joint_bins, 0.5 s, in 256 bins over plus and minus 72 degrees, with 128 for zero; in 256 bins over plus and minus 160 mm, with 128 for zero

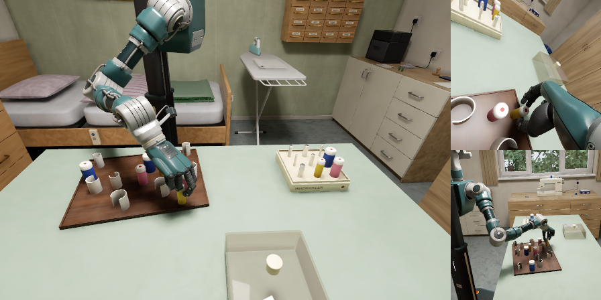R joints -38 31 55 103 60 -63 -21, 251 -569 65, 0 0 -100, 96 -29 0, 31, tips 15 24 124, 24 69 126, 7 69 125, -10 40 66, -22 39 60. Torso joints 763. Base. Camera 473 -997 487, -19 82 -54, 97 24 3

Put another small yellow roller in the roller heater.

128 128 128 128 128 128 128 40 128 135 128 128 121 128 128 122 128 128 128 128 128 128 128 128 128 128 128
